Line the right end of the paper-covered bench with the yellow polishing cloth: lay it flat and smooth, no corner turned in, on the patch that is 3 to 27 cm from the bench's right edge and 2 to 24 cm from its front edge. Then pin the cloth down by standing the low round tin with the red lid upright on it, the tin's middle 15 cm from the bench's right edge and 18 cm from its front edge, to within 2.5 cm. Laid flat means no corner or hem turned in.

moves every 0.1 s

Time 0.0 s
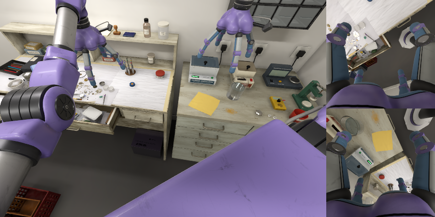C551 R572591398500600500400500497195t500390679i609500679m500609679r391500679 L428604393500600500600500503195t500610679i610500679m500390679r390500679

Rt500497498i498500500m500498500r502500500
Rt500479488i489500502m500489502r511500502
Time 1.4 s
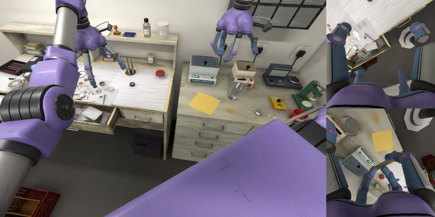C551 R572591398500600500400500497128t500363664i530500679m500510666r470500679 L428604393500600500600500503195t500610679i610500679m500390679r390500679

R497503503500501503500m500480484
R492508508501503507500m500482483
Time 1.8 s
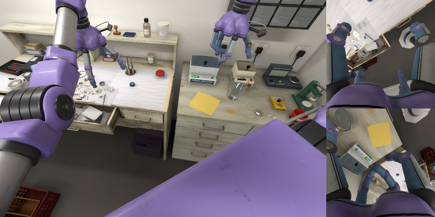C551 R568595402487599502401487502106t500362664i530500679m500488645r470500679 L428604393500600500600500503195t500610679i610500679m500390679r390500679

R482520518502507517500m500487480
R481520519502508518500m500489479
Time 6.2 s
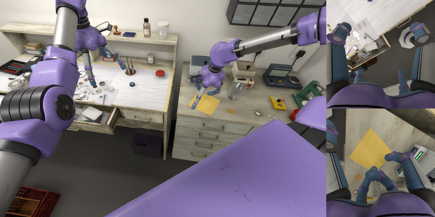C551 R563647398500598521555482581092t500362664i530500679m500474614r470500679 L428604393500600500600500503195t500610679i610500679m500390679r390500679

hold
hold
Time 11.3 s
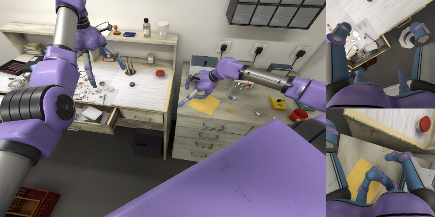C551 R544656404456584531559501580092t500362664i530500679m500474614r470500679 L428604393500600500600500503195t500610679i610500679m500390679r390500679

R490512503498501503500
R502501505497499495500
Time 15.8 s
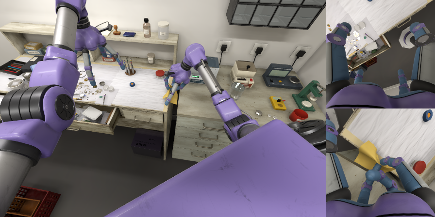C551 R514657413461592507521502598092t500362664i510500677m500474614r491500677 L428604393500600500600500503195t500610679i610500679m500390679r390500679

R475501506502495506500
R486505503
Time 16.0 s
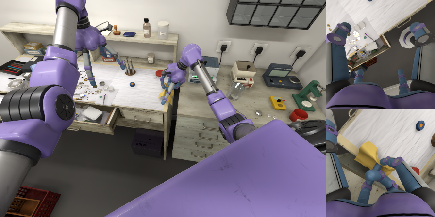C551 R506657415455589506515501599092t500362664i510500677m500474614r491500677 L428604393500600500600500503195t500610679i610500679m500390679r390500679

R495509501
R503512500500500497500
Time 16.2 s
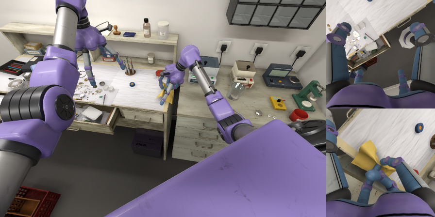C551 R505659415454589506515501599092t500362664i510500677m500474614r491500677 L428604393500600500600500503195t500610679i610500679m500390679r390500679

R509513499499500492500
R510512498499500487500
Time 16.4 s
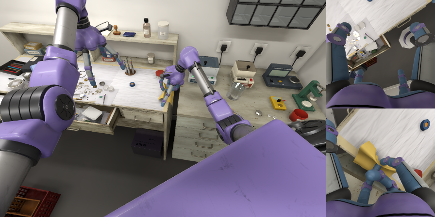C551 R506661415457590506515500599092t500362664i510500677m500474614r491500677 L428604393500600500600500503195t500610679i610500679m500390679r390500679

R510512498498500484500
R507510499497500482500
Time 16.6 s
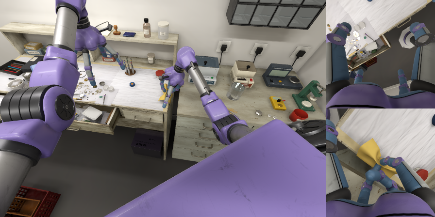C551 R509665414469595505515500599092t500362664i510500677m500474614r491500677 L428604393500600500600500503195t500610679i610500679m500390679r390500679

R504508500497500481500
R499505500498501482500
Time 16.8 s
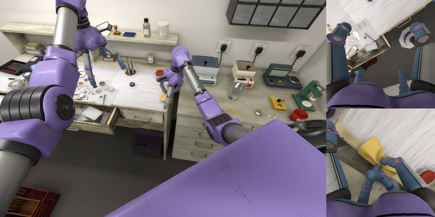C551 R511667414482598502515500599092t500362664i510500677m500474614r491500677 L428604393500600500600500503195t500610679i610500679m500390679r390500679

R495503500498501484500
R493502501498500488500
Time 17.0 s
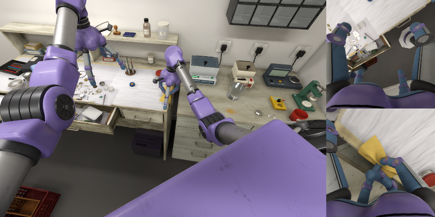C551 R511667414494600501515500599092t500362664i510500677m500474614r491500677 L428604393500600500600500503195t500610679i610500679m500390679r390500679

R493502501499500493500
R496501500
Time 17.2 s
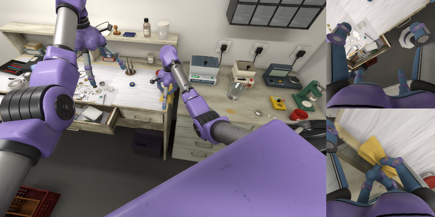C551 R509668414500600500515500599092t500362664i510500677m500474614r491500677 L428604393500600500600500503195t500610679i610500679m500390679r390500679

hold
hold
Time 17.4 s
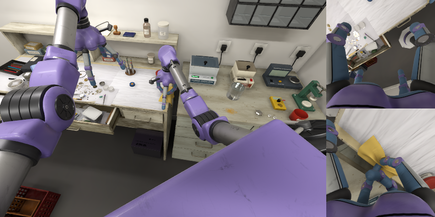C551 R509668414500600500515500599092t500362664i510500677m500474614r491500677 L428604393500600500600500503195t500610679i610500679m500390679r390500679

hold
R500501500
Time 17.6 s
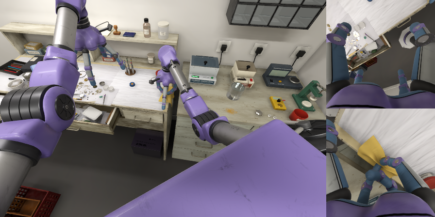C551 R509668414500600500515500599092t500362664i510500677m500474614r491500677 L428604393500600500600500503195t500610679i610500679m500390679r390500679

hold
hold
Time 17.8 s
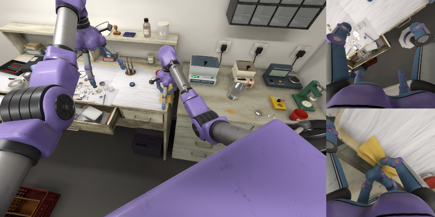C551 R509668414500600500515500599092t500362664i510500677m500474614r491500677 L428604393500600500600500503195t500610679i610500679m500390679r390500679

Ri508500502r497500502
Ri512500501
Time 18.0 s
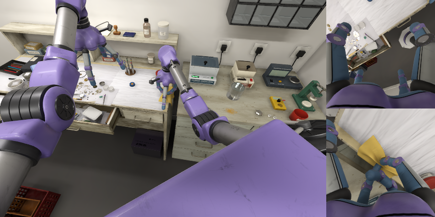C551 R509668414500600500515500599092t500362664i512500677m500474614r491500677 L428604393500600500600500503195t500610679i610500679m500390679r390500679

hold
Ri512500500
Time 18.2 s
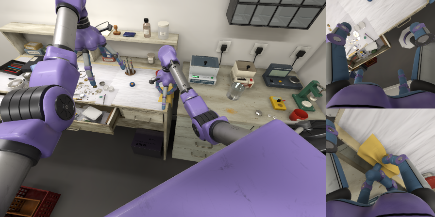C551 R509668414500600500515500599092t500362664i520500677m500474614r490500677 L428604393500600500600500503195t500610679i610500679m500390679r390500679

Ri512500500
Ri512500499
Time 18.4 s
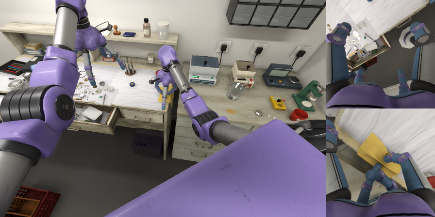C551 R509668414500600500515500599092t500362664i525500677m500474614r490500677 L428604393500600500600500503195t500610679i610500679m500390679r390500679

Ri514500501
Ri516500502
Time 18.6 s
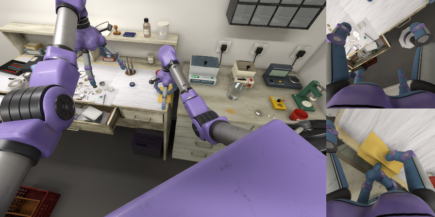C551 R509668414500600500515500599092t500362664i535500677m500474614r490500677 L428604393500600500600500503195t500610679i610500679m500390679r390500679

Ri517500502
hold
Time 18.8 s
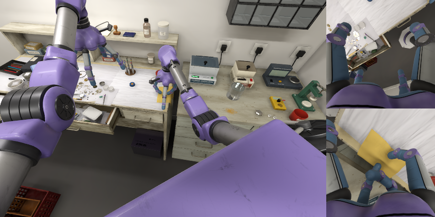C551 R509668414500600500515500599092t500362664i543500678m500474614r490500678 L428604393500600500600500503195t500610679i610500679m500390679r390500679

R500502500i509500501
hold
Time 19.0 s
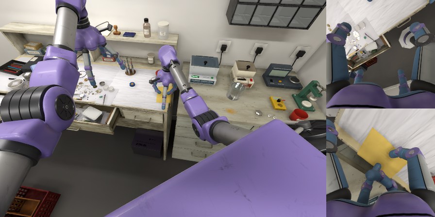C551 R509668414500600500515500599092t500362664i546500678m500474614r490500678 L428604393500600500600500503195t500610679i610500679m500390679r390500679

hold
R493502501
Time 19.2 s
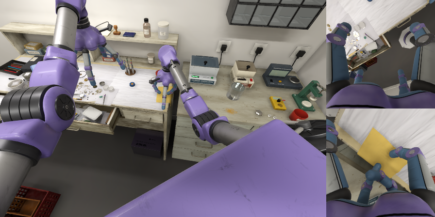C551 R509668414500600500515500599092t500362664i547500678m500474614r490500678 L428604393500600500600500503195t500610679i610500679m500390679r390500679

R484502503
R476502504
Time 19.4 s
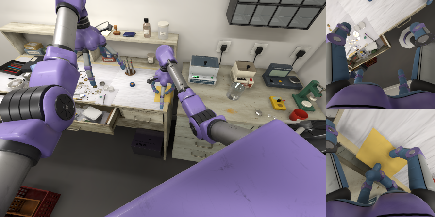C551 R505668415500600500515500599092t500362664i547500678m500474614r489500678 L428604393500600500600500503195t500610679i610500679m500390679r390500679

R472501504
R470501504
